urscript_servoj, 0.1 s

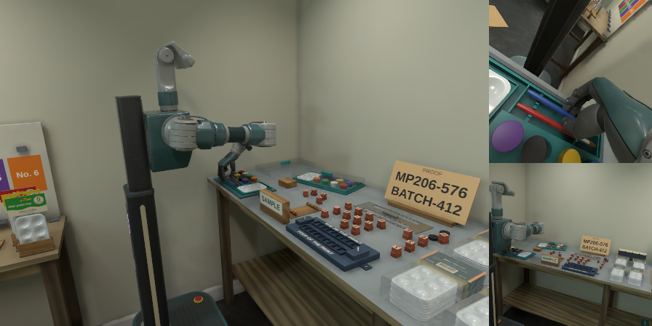R joints 83 -3 -101 80 -58 84 79, 345 167 27, 0 0 -100, -100 2 0, 7, tips 15 34 124, 23 56 125, 6 56 125, -10 43 56, -22 42 51. Torso joints 629. Base. Camera -199 -1186 488, 42 87 -25, 90 -44 -4
servoj([1.4568, -0.0491, -1.7585, 1.4009, -1.0076, 1.4662, 1.3848])
rq_move(237)
set_thumb([0.015, 0.034, 0.124])
set_index([0.023, 0.056, 0.125])
set_middle([0.006, 0.056, 0.125])
set_ring([-0.010, 0.043, 0.056])
set_little([-0.022, 0.042, 0.051])
set_torso([0.629])
set_base([0.000, 0.000, 0.0000])

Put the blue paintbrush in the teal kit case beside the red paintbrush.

rq_move(219)
set_thumb([0.015, 0.030, 0.124])
set_index([0.023, 0.059, 0.125])
set_middle([0.006, 0.060, 0.125])
set_ring([-0.011, 0.042, 0.056])
set_little([-0.021, 0.041, 0.051])
